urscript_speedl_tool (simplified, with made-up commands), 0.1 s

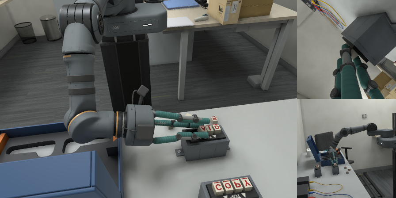R 121 397 386, 97 21 12, -20 98 -4, 26. Camera 490, -3 61 79, 100 5 0

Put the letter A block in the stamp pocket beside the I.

speedl(in_tool([0.000, 0.000, 0.000, 0.02, -0.03, 0.00]), a=5)
rq_move(179)
